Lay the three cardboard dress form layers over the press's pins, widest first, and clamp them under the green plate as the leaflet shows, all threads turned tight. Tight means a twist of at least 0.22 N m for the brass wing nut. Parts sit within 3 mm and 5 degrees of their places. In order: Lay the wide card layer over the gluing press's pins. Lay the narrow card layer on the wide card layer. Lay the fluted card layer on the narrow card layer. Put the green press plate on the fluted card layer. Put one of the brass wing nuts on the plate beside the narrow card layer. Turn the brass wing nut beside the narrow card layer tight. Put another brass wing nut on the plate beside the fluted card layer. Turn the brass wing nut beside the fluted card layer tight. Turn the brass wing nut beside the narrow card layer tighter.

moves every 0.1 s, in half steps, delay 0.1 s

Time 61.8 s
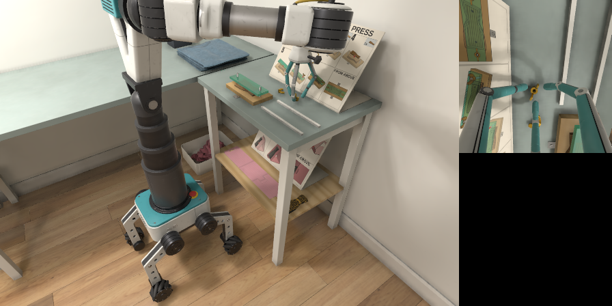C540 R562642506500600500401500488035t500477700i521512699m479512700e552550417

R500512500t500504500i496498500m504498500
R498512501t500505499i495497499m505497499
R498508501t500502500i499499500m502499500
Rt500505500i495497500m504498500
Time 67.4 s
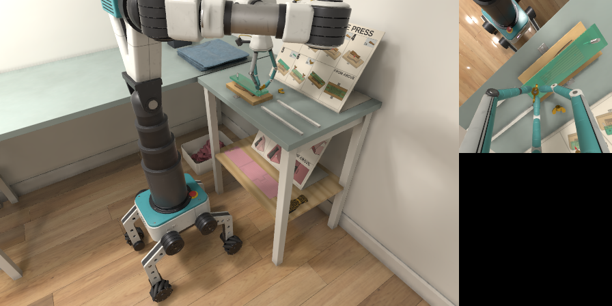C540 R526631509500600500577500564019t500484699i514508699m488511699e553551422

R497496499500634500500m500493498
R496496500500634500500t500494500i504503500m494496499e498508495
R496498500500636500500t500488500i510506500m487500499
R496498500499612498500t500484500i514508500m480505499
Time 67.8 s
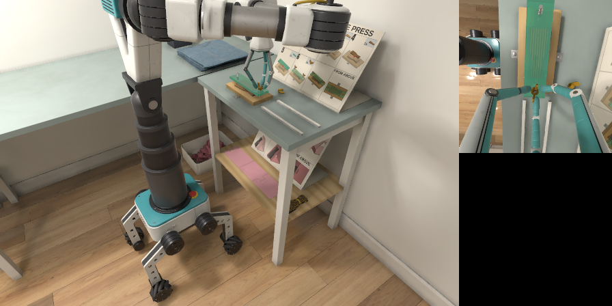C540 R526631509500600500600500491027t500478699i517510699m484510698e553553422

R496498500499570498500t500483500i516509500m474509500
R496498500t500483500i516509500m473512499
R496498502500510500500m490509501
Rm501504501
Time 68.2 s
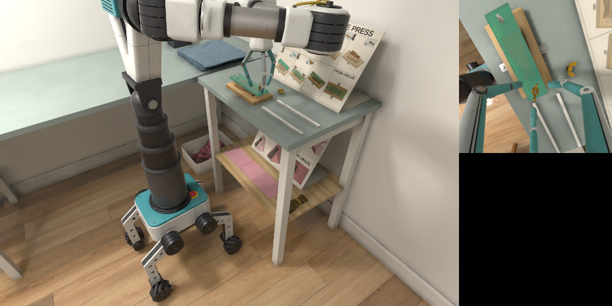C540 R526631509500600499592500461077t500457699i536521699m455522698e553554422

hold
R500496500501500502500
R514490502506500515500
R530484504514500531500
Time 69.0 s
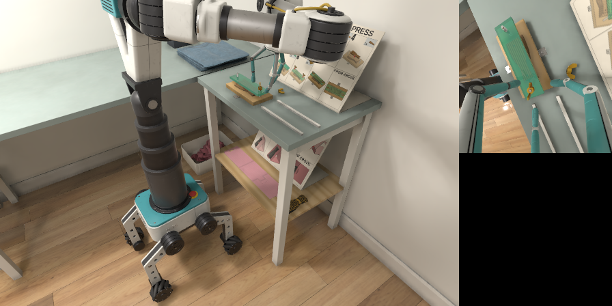C540 R531629509469594512587533463076t500456699i538522699m461522699e550555409

R514526492517502534500
R505530496
R497526499
R496520502e501502502
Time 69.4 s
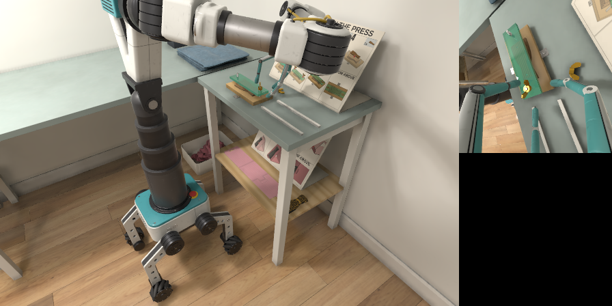C540 R532634508456588519581548466076t500456699i538522699m461522699e548558405

R505512507
R514504511
R520500511
R522498506
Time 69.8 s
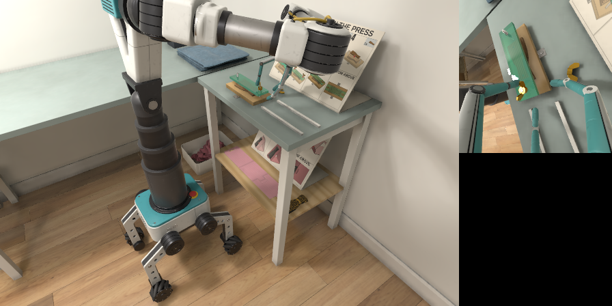C540 R534635509456588519581548466077t500454700i538522699m461522699e549558406

R526498499
R525498493
R522498486t500503500
R519498479t500504499
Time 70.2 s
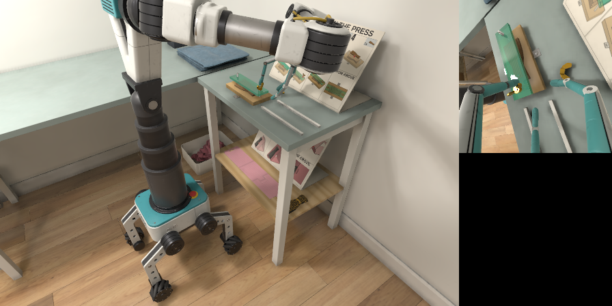C540 R538635509456588519581548466078t500453700i538522699m461522699e549558406

R510498474t500505499
R504498470
R495498469t500505500
R487498471
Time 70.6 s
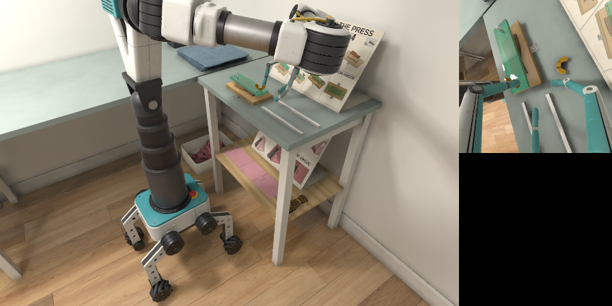C540 R539636504456588519581548465076t500456699i538522699m461522699e547558403

R479498477
R473498483
R469498490
R468498497t500498500
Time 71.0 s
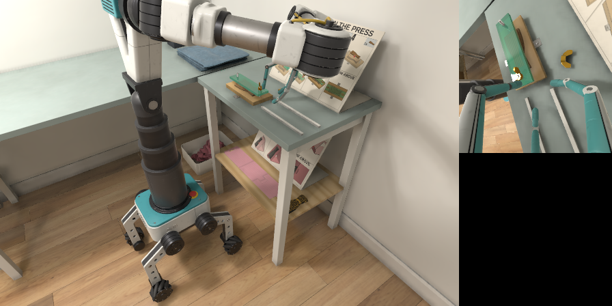C540 R536636501456588519581548465073t500460699i538522699m461522699e546557399

R467498506t500497501
R472498515t500495501
R475500522t500494501
R481500526t500493501
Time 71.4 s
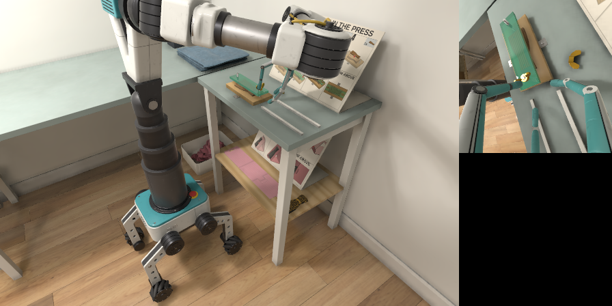C540 R532636502456588519581548466073t500460699i538522699m461522699e546558400

R489498529t500493500
R498498529t500494500
R507498530
R514498527
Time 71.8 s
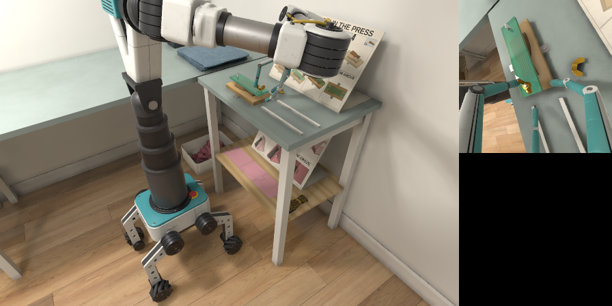C540 R531636507456588519581548466078t500453700i538522699m461522699e548559404

R520496520t500499500
R525498511t500501500
R528498503t500503500
R527498497t500504500
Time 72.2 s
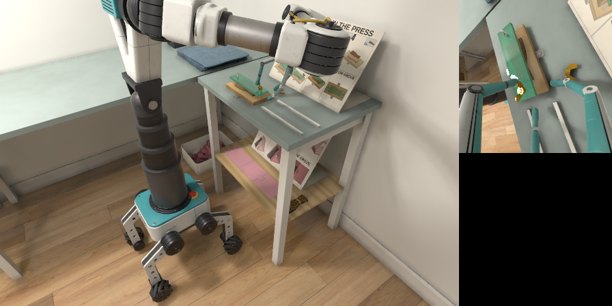C540 R536636509456588519581548466079t500451700i538522699m461522699e549559407

R524498490t500505500
R521498482t500506499e497490488
R514498476t500506499
R507498471t500507499
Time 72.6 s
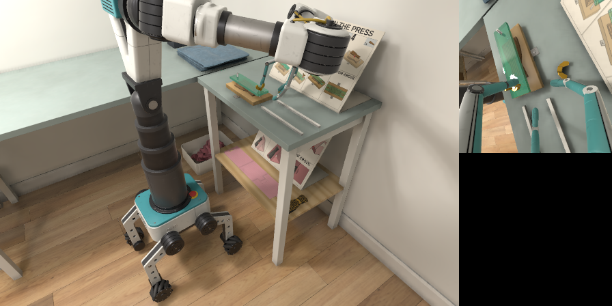C540 R539636507456588519581548466078t500453699i538522699m461522699e548558405

R498498470t500506500
R492498471
R482498475
R476498480
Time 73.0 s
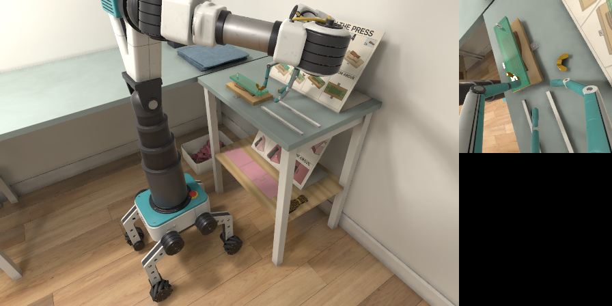C540 R539636503456588519581548465074t500459699i538522699m461522699e547557401

R470500487
R468500492t500499500
Rt500497500
R484498498t500496500
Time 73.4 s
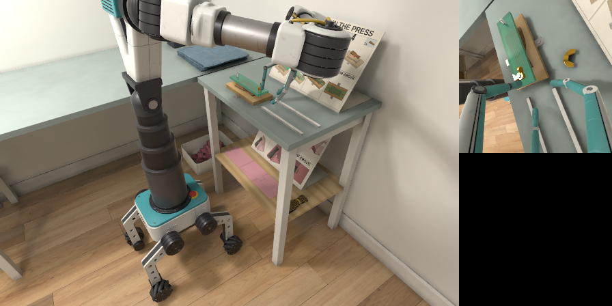C540 R535636501456588519581548465073t500460699i538522699m461522699e546557399

Rt500495500
Rt500494500
Rt500494501
Rt500493501
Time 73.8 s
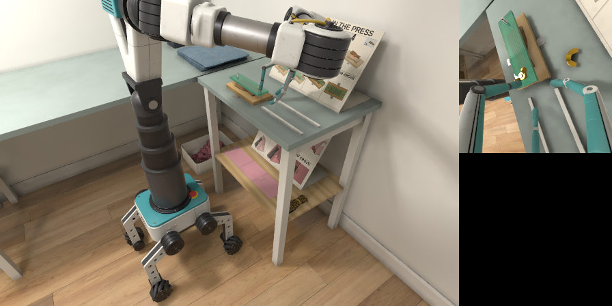C540 R535636501456588519581548465074t500459699i538522699m461522699e546557399

Rt500493501
hold
R493496503
R486498508t500494500
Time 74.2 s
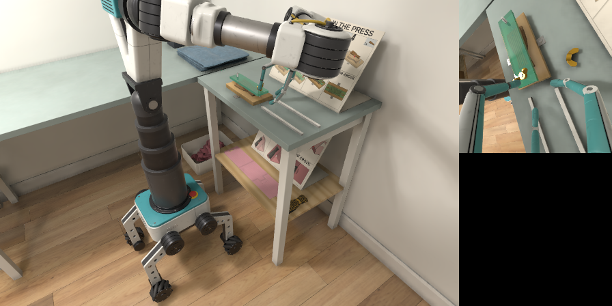C540 R534636501456588519581548465075t500456700i538522699m461522699e546557399

R480498513
R477498521
R480496524
R487498530
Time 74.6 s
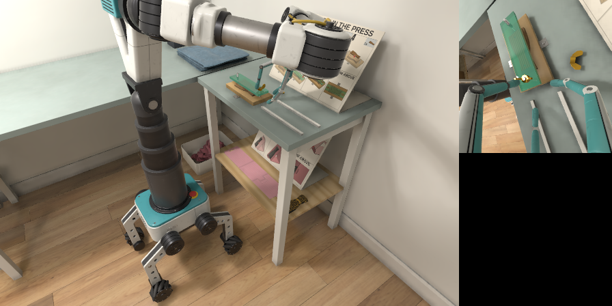C540 R532636503456588519581548466077t500453699i538522699m461522699e547558401

R496498530t500498500
R504498529
R511498526t500500501
R518498521
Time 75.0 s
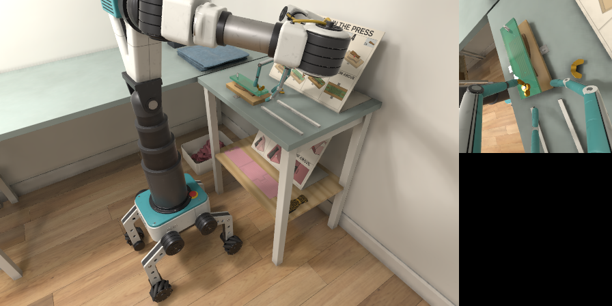C540 R532636508456588519581548466079t500451700i538522699m461522699e548559405

R522498514t500502500
R525498507t500503499
R526498499t500504499
R525498491t500505499
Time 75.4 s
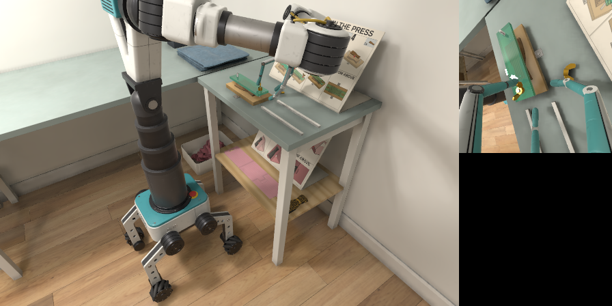C540 R536636509456588519581548466079t500451700i538522699m461522699e549559407

R522498486t500506500
R516498478t500506500
R510498474t500506500
R502498471t500506499
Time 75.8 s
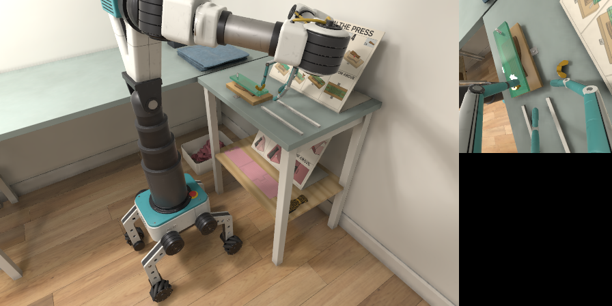C540 R539636507456588519581548466077t500454700i538522699m461522699e548559405

R493498470
R485500472
R479500477t500502500
R473500483
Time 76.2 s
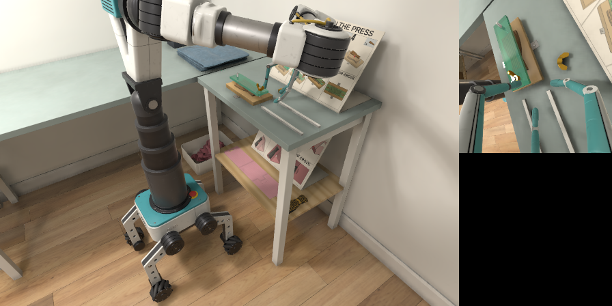C540 R538636502456588519581548465073t500459699i538522699m461522699e547558401

R467498490t500499501
R469498498t500497501e499492492
R468498507t500496501e502498504
R474498516t500495500e504498509
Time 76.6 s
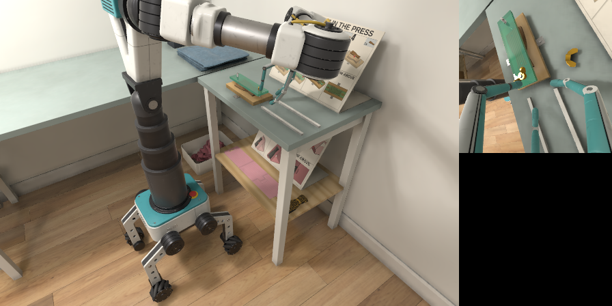C540 R534636501456588519581548465072t500461699i538522699m461522699e546557399

R475498522t500493500
R481498526t500492500
R490498531
R500498530t500495500
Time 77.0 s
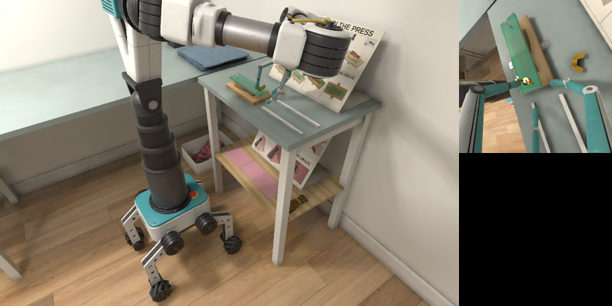C540 R531636505456588519581548466076t500455699i538522699m461522699e547558402

R507498530t500496501
R513496525
R520496520
R525498513t500501500
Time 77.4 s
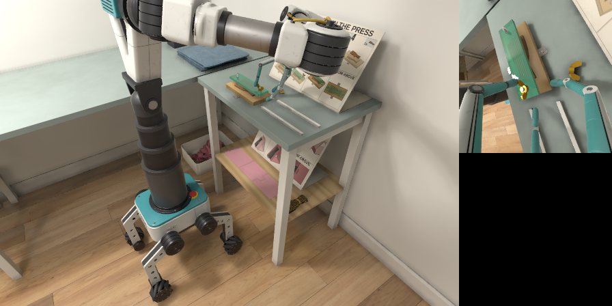C540 R533636509456588519581548466079t500451700i538522699m461522699e548559406

R528498503t500503499
R526498495
R523498488t500505499
R519498483t500506500
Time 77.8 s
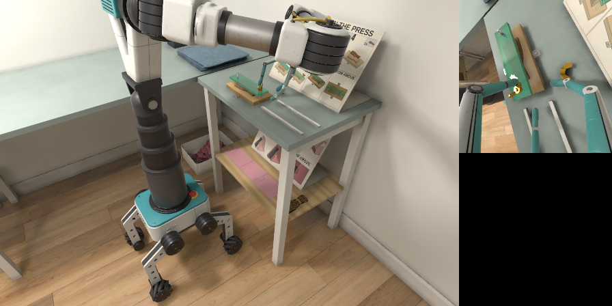C540 R538636508456588519581548466079t500451699i538522699m461522699e549559407

R514498476t500507500
R508498473t500507500
R501498473t500507500
R496498480
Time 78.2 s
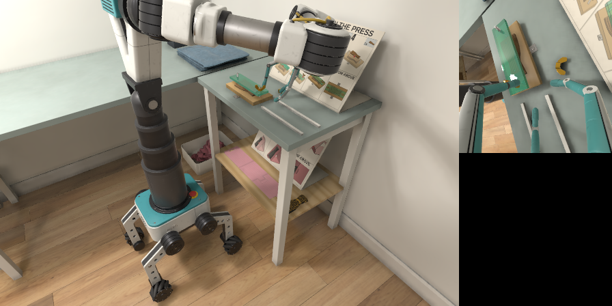C540 R540636505456588519581548465075t500456700i538522699m461522699e548558403

hold
hold
Rt500500499
hold
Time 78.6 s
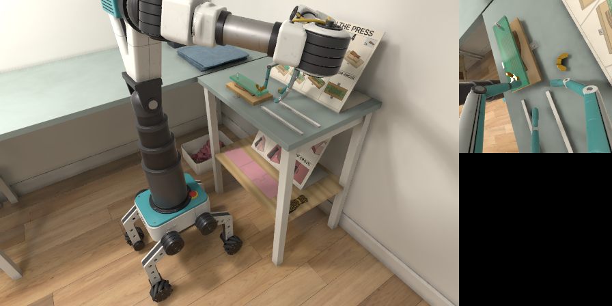C540 R539636504456588519581548465074t500459700i538522699m461522699e547558402

Rt500499499
R497482499t500498500
R498460501500498500500t500501500i499500500m501500500
R501454506508482492500t500506501i494497501m506497501
